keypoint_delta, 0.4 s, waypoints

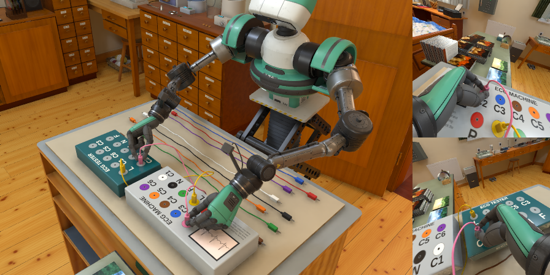R -200 706 956, 9 69 -72, -99 1 -12, 0, tips 16 35 123, 16 56 125, 7 45 62, -10 43 56, -22 42 51. L -27 703 682, -73 66 16, 22 2 97, 0, tips 22 -39 124, 16 -60 126, 7 -45 63, -10 -43 56, -22 -41 51. Camera 1613, 1 55 83, 100 -2 0

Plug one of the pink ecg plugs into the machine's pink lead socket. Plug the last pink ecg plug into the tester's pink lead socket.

R499501500500501499500501499t505533483i507466481m500500500r500499501l500500500 L495521499504502504504502504t500466481i507537480m500501501r500500500l501501501
